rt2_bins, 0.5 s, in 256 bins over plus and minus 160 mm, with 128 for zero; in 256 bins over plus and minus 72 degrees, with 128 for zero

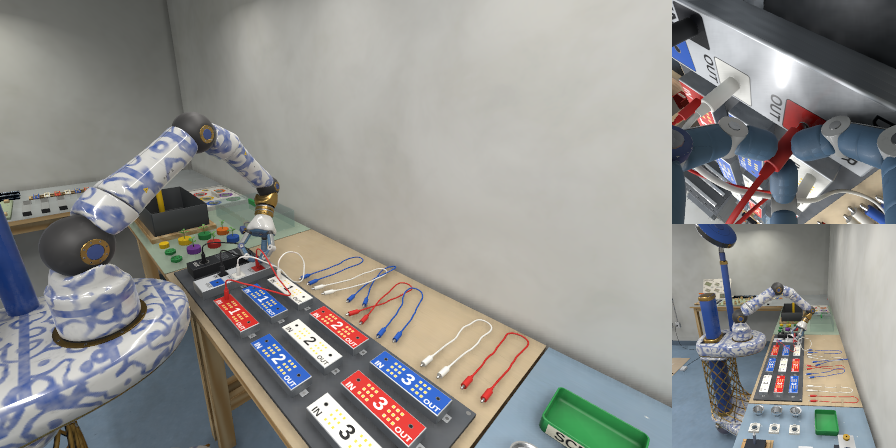R 455 85 57, -47 -44 -76, 87 -37 -32, 12, tips 0 -13 132, 12 7 131, -12 7 132. Base. Camera 53 -718 538, 62 69 -37, 75 -66 1

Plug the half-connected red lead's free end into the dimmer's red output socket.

0 128 128 124 131 124 127 255 128 129 127 127 128 128 129 127 128 128 128 128
